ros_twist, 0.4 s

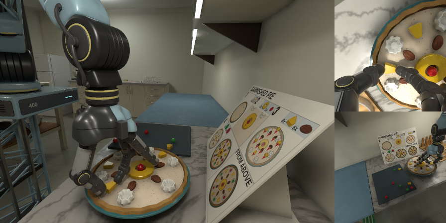R 579 -320 67, 0 0 -100, 58 81 0, 21, tips 0 -23 176, 30 118 162, 0 21 179, -30 115 166. Camera 714 -603 305, -4 97 -25, 100 5 3

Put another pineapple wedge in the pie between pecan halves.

twist: {linear: {x: 0.001, y: 0.002, z: 0.020}, angular: {x: 0.00, y: 0.00, z: -0.01}}
gripper: {position: 0.024}
thumb: {thumb_x: 0.000, thumb_y: -0.010, thumb_z: 0.003}
index: {index_x: 0.000, index_y: 0.000, index_z: 0.000}
middle: {middle_x: 0.000, middle_y: 0.010, middle_z: 0.002}
ring: {ring_x: 0.000, ring_y: -0.007, ring_z: 0.005}
